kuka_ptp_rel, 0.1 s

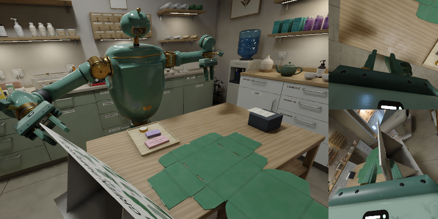R joints -10 66 31 102 -82 47 -24, 530 -475 226, 85 42 -31, 23 -84 -49, 36. L joints 94 81 -62 134 142 -126 -85, 377 341 243, 16 1 -99, -3 -100 -1, 37. Torso joints 266. Camera 1022 -426 444, -78 50 -38, 56 83 -5

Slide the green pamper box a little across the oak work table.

R: PTP_REL {A1 -0.62, A2 -0.58, A3 1.17, A4 0.25, A5 -0.09, A6 0.49, A7 -0.61}
R: GRIP(43.9)
L: PTP_REL {A1 -0.66, A2 -4.99, A3 -1.72, A4 0.51, A5 -1.74, A6 0.34, A7 4.49}
